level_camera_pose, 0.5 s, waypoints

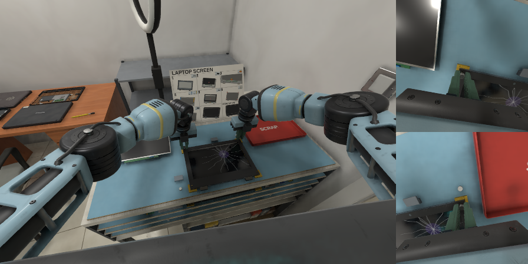R 209 543 510, 0 100 0, 98 0 22, 11. L -65 543 450, -1 100 0, 98 1 22, 11. Base. Head -8 45. Camera 588, 0 71 71, 100 0 0
R552636378500600500598500522011 L484636363499600500598501522011 B500500500 E500500

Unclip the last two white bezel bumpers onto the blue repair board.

R543635381500600500598500522000 L478635354499600500598501522000 E499500
